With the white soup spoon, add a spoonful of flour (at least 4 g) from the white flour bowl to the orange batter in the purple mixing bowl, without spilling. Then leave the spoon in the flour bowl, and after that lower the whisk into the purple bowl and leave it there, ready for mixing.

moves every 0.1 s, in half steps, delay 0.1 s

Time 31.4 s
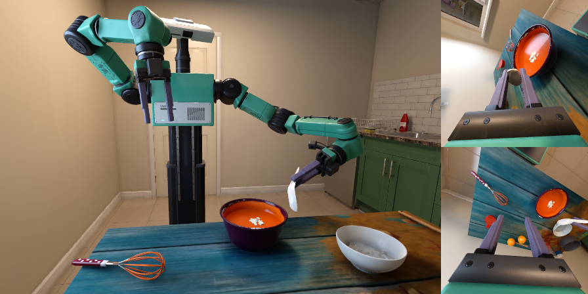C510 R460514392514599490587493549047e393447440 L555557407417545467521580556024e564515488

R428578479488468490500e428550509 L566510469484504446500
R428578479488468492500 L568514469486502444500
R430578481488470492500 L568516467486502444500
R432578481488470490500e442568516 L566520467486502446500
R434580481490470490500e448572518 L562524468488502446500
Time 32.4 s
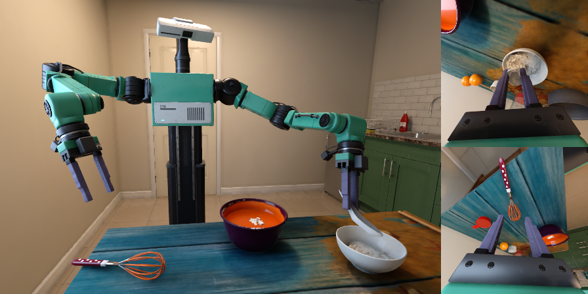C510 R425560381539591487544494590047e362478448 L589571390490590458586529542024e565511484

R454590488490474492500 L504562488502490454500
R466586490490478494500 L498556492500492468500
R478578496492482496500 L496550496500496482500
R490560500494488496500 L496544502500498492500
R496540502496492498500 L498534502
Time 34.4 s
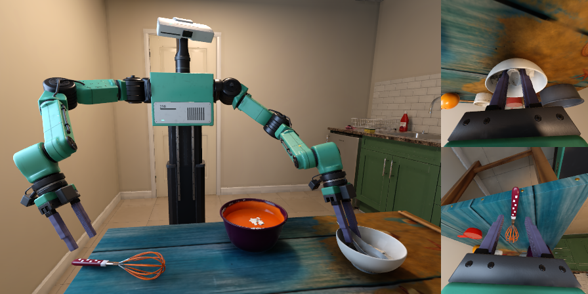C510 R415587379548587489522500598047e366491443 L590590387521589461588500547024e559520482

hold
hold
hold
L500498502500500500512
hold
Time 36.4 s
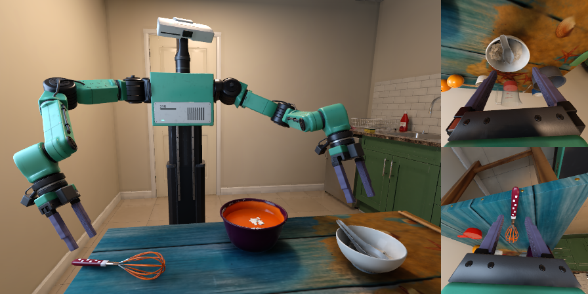C510 R415587379548587489522500598047e366491443 L595562391521589460588500547080e567509488

hold
hold
hold
R500516500
R500532500
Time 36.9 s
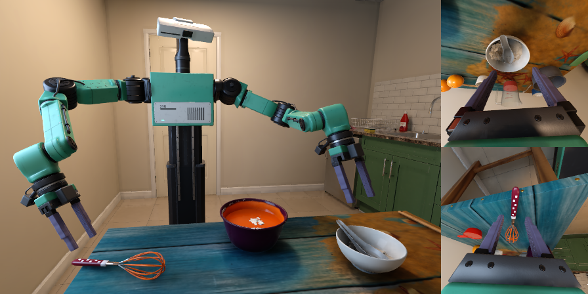C510 R415587379548587489522500598047e366491443 L595562391521589460588500547080e567509488

R500542500
R500544500e522522484
R500538500498500500500e520520486
R500528502e514520492
R500514502e510512494
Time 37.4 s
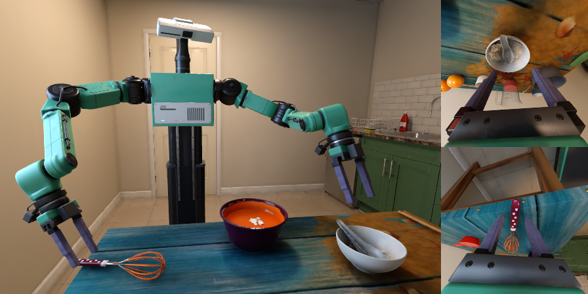C510 R416598378549587489522500598047e371497440 L595562391521589461588500547080e567510488

R498504502
hold
R498498502500500500460
R500498502500500500460
R500498502500500500460
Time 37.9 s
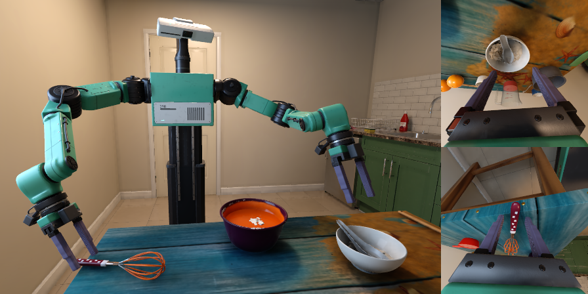C510 R416599378548587489522500598042e372498439 L595562391521589461588500547080e567509488

R500498502500500500474
hold
hold
hold
hold
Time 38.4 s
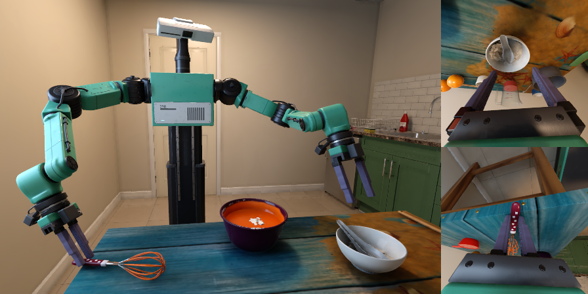C510 R416600378548587489522500598017e372498439 L595562391521589461588500547080e567509488

hold
hold
R498476500
R498452500500498502500
R502428500500496506500
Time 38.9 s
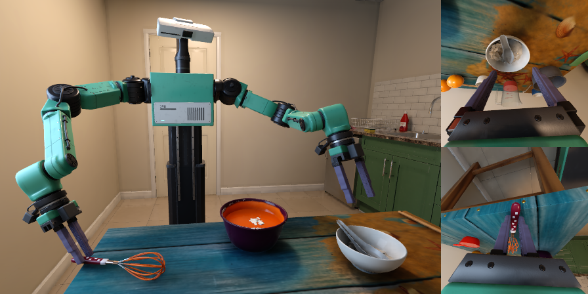C510 R415596378548587489522500598017e371497440 L595562391521589461588500547080e567509488

R508412502502494508500e482448510
R526406508502494510500e488446506
R548414516504492514500e500450498 Le498502496
R564424524504490516500e514458486
R572432527502488518500e524460480
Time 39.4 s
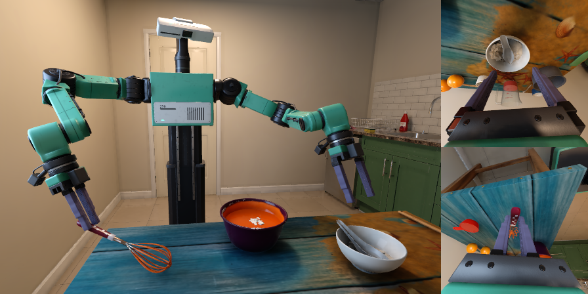C510 R423574380539592493516501599017e367484442 L595562391521589461588500547080e567509488

R578438529502488518500e534462474
R582444531502490518500e546462468
R584448531502490516500e556466464
R584452531502488516500e564470465
R586456531502488518500e574470467
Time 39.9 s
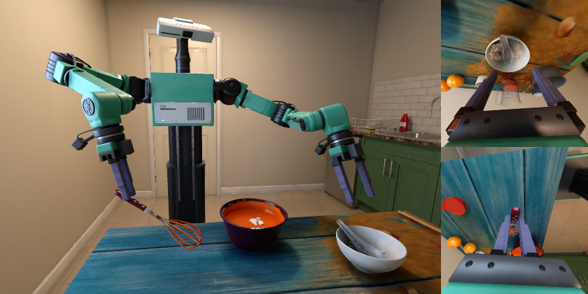C510 R445558387522597498505501600017e377473435 L595562391521589461588500547080e567509488

R588462531502490518500e584472469
R592466531500490516500e592476473
R592470533500490516500e598482479
R590474533500490516500e602490485
R590476533500488516500e604496493
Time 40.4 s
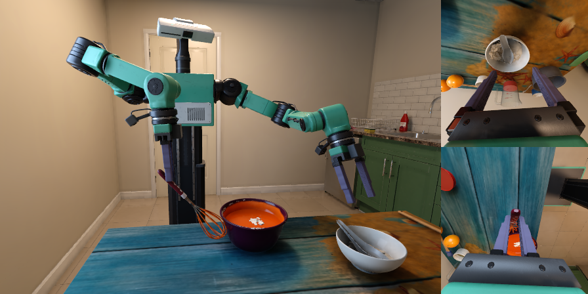C510 R470549395505600500495501600017e400465427 L595562391521589461588500547080e567510488

R582480529498490514500
R570484525498492512500
R552486520500494508500
R532490514500496504500
R514494508
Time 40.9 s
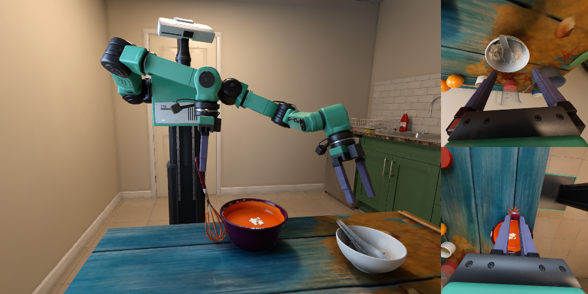C510 R489545401492600499487500599017e424466428 L595562391521589461588500547080e567509488

R502498502
hold
hold
hold
hold
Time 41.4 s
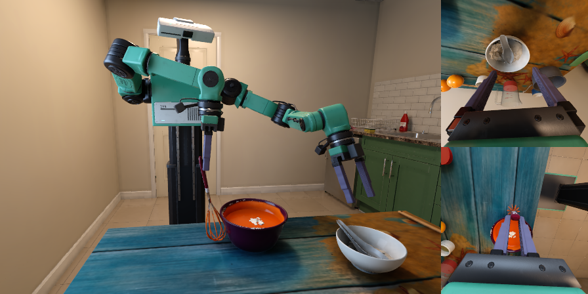C510 R490545402492600499487500599017e427466428 L595562391521589461588500547080e567509488

hold
R496498502
R496498502500500500500
hold
hold
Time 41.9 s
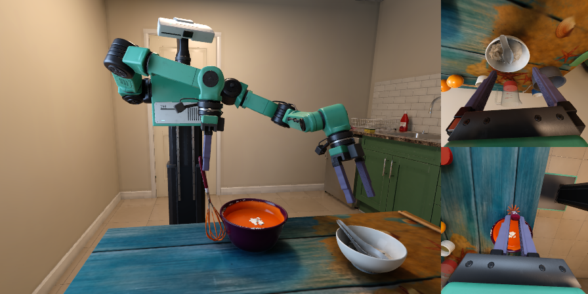C510 R490545402492600499487500599017e427466428 L595562391521589461588500547080e567509488

R486486502
R472474500
R466466500e476478502
R468462500
R476452502
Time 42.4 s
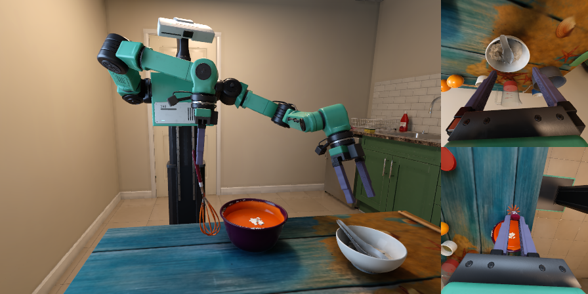C510 R485539401492600499487500599017e422463428 L595562391521589461588500547080e567510488

R486444502
R496438502
R508436504
R526442506500500498500e528482512
R544454508500500496500e542488514
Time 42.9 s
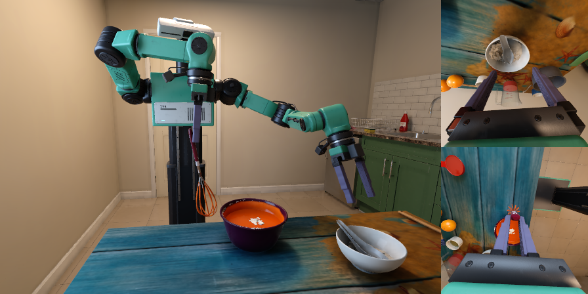C510 R484524401492600499487500599017e419457430 L595562391521589461588500547080e567510488

R558468508500500494500
R564484510500500492500
R564500510500500490500 L498498502
R558508508500500490500
R546510508500500492500
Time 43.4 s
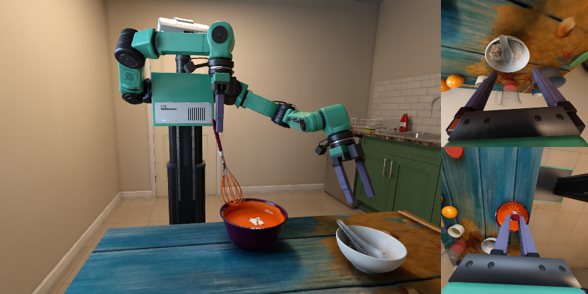C510 R501519403498600500487500599017e432458433 L595562391521589461588500547080e567510488

R532508508500500494500
R516504506
hold
hold
hold
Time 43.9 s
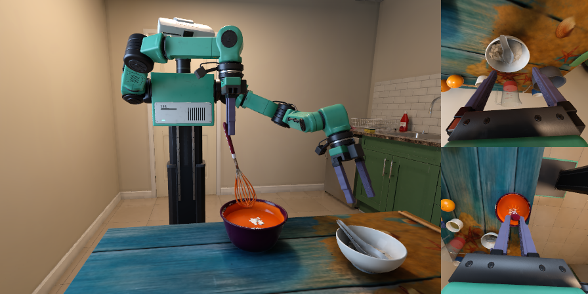C510 R508521404501600500487500599017e438461434 L595562391521589461588500547080e567510488

hold
hold
hold
hold
R494520504500500496500e492500496
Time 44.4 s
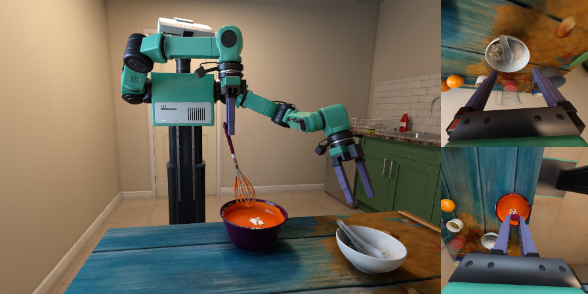C510 R508521404501600500487500599017e437461434 L595562391521589461588500547080e567510488

R494542502500500492500
R492554500500500492500
R492562500502500490500
R490564502502500486500
R486560502502500482500e458518480
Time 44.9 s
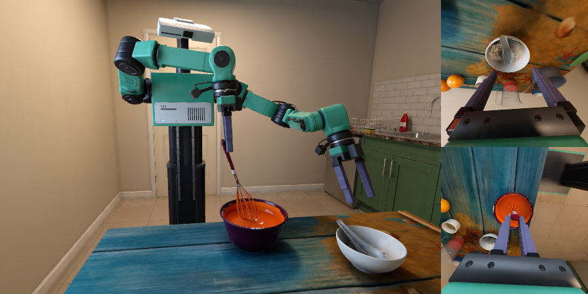C510 R507534404509600501487500599017e432464431 L595562391521589461588500547080e567510488

R480554500502500478500
R478552500504500476500
R478548498504500474500
R478546498504500472500
R476542500504500470500
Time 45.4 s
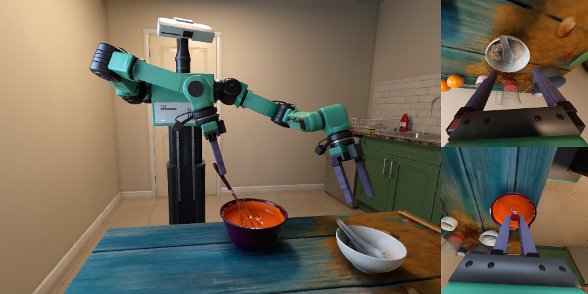C510 R502549403531595504487500599017e417470425 L595562391521589460588500547080e567509488

R476538500502500470500e438534496
R480536500502500470500e446532500
R482536502502500472500
R484534502504500474500
R486532500504500476500
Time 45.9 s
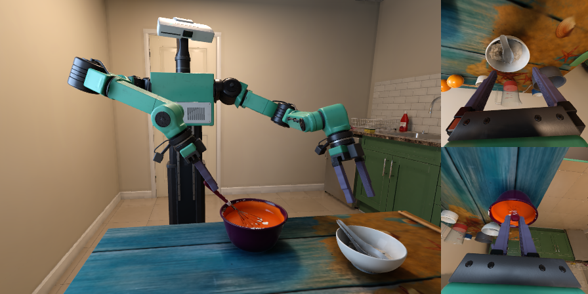C510 R497560403555583507487500599017e401479424 L595562391521589460588500547080e567509488

R488532500502500476500
R490530500502500478500
R492524500502500482500
R494518500502500486500
R496508502500500492500
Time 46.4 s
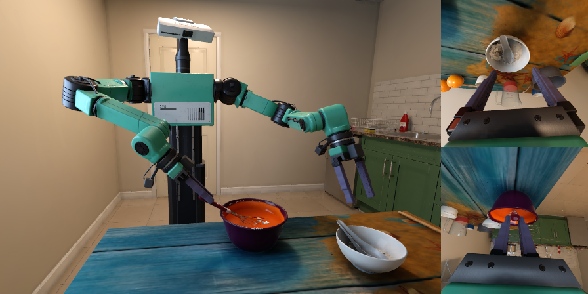C510 R495568403571570509487500599017e392492427 L595562391521589460588500547080e567509488

R498502502
hold
hold
hold
hold
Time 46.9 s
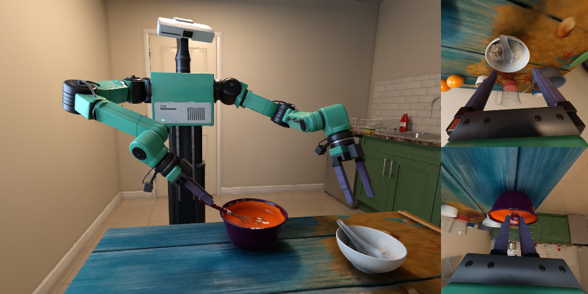C510 R495569403572569509487500599017e391494427 L595562391521589461588500547080e567509488

hold
hold
hold
hold
hold
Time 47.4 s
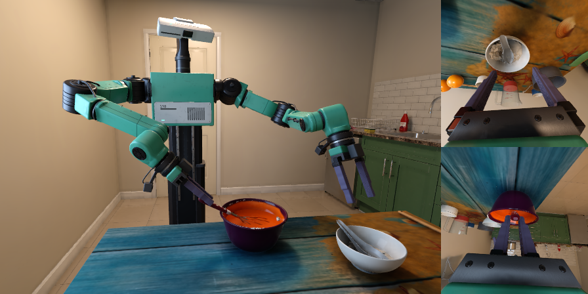C510 R494569403572569509487500599017e391494427 L595562391521589461588500547080e567509488

hold
R498498502500500500525
hold
hold
hold
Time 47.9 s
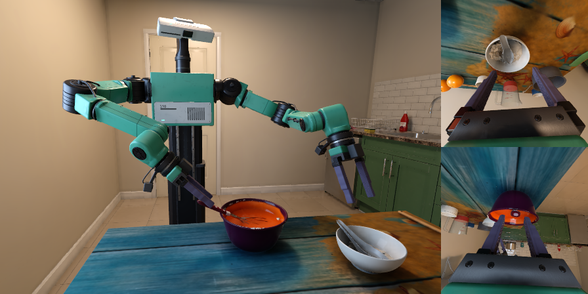C510 R495569403572569509487500599042e391494427 L595562391521589461588500547080e567509488

R496496504
R490484502
R482470500500500500509
R474450500
R466434498500500500513e464464512
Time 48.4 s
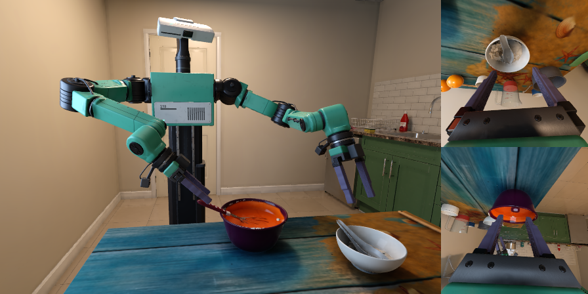C510 R492565402572569509487500599051e389493428 L595562391521589461588500547080e567509488

R460426498e460462516
R458422498500500500512e460468520
R462430498
R468442500500498500505
R476456500
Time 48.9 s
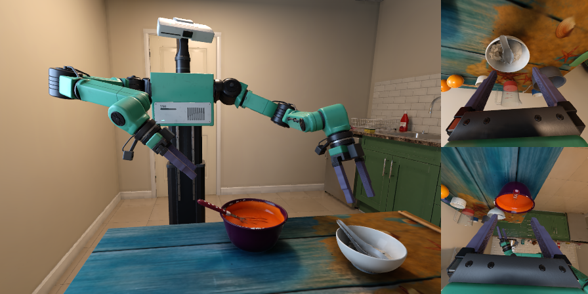C510 R482546401572569508488501599079e378484433 L595562391521589460588500547080e567510488

R484470500
R492484502
R496492502
hold
hold
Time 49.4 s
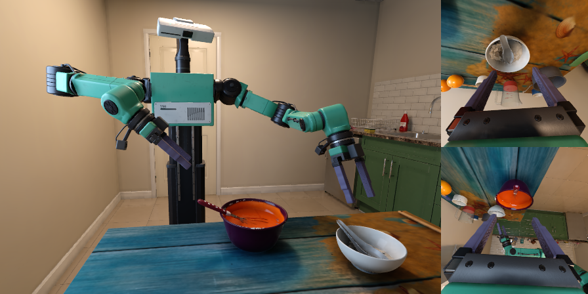C510 R479540401572569509487501599079e375482435 L595562391521589461588500547080e567510488

hold
hold
R500500502
hold
hold
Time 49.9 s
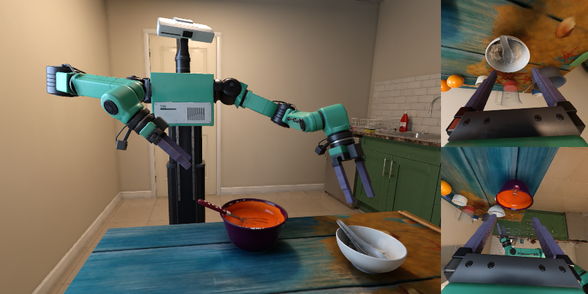C510 R479540401572569509487501599079e375482435 L595562391521589461588500547080e567510488

hold
hold
hold
hold
hold
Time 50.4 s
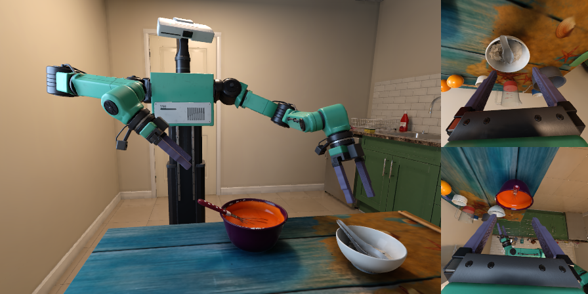C510 R479540401572569509487501599079e375482435 L595562391521589461588500547080e567510488

hold
hold
hold
hold
hold
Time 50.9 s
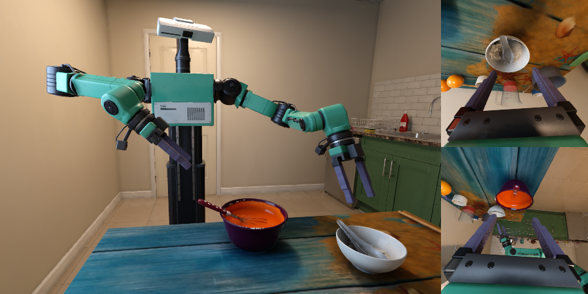C510 R479540401572569509487501599079e375482435 L595562391521589461588500547080e567510488

hold
hold
hold
hold
hold
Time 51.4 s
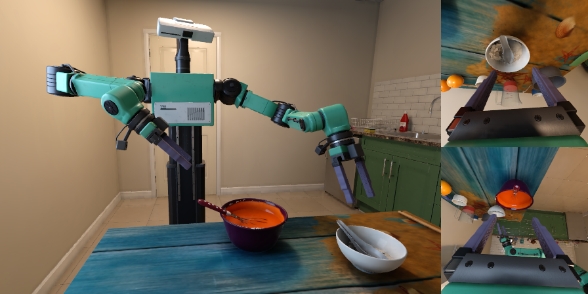C510 R479540401572569509487501599079e375482435 L595562391521589461588500547080e567510488

hold
hold
hold
hold
hold
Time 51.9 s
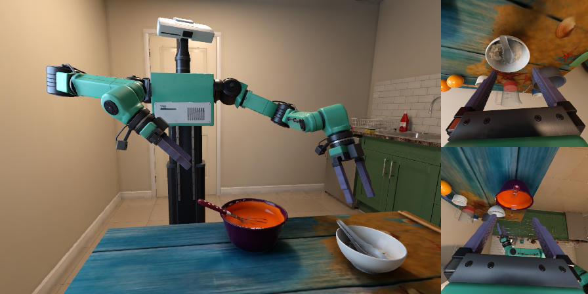C510 R479540401572569509487501599079e375482435 L595562391521589461588500547080e567510488

hold
hold
hold
hold
hold
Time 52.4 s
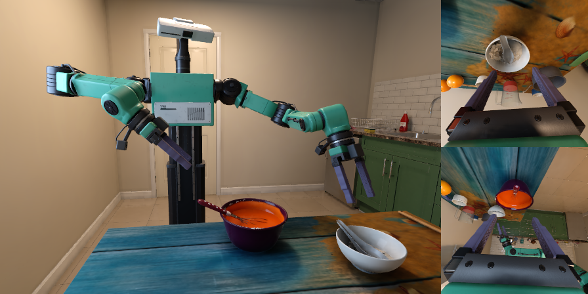C510 R479540401572569509487501599079e375482435 L595562391521589461588500547080e567510488

done
